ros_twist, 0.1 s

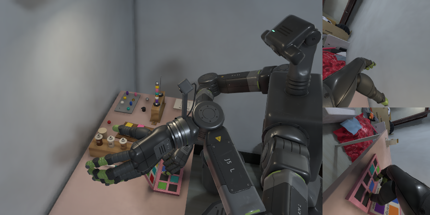R 406 152 25, 61 11 -79, -17 98 0, 23, tips 15 20 124, 15 74 125, 6 43 74, -10 40 66, -21 39 59. L 445 468 417, 96 8 -25, 8 -100 1, 96, tips 15 12 123, 21 -106 124, 4 -106 125, -13 -107 122, -28 -104 102. Base. Camera 204 805 824, 27 -75 -60, -93 -36 3

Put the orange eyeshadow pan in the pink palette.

right_twist: {linear: {x: 0.016, y: -0.070, z: 0.070}, angular: {x: 0.00, y: 0.00, z: 0.00}}
right_gripper: {position: 0.023}
right_thumb: {thumb_x: 0.000, thumb_y: 0.000, thumb_z: 0.000}
right_index: {index_x: 0.000, index_y: 0.000, index_z: 0.000}
right_middle: {middle_x: 0.000, middle_y: 0.000, middle_z: 0.000}
right_ring: {ring_x: 0.000, ring_y: 0.000, ring_z: 0.000}
right_little: {little_x: 0.000, little_y: 0.000, little_z: 0.000}
left_twist: {linear: {x: 0.000, y: 0.000, z: 0.000}, angular: {x: 0.00, y: 0.00, z: 0.00}}
left_gripper: {position: 0.096}
left_thumb: {thumb_x: 0.000, thumb_y: 0.000, thumb_z: 0.000}
left_index: {index_x: 0.000, index_y: 0.000, index_z: 0.000}
left_middle: {middle_x: 0.000, middle_y: 0.000, middle_z: 0.000}
left_ring: {ring_x: 0.000, ring_y: 0.000, ring_z: 0.000}
left_little: {little_x: 0.000, little_y: 0.000, little_z: 0.000}
cmd_vel: {linear: {x: 0.000, y: 0.000}, angular: {z: 0.00}}
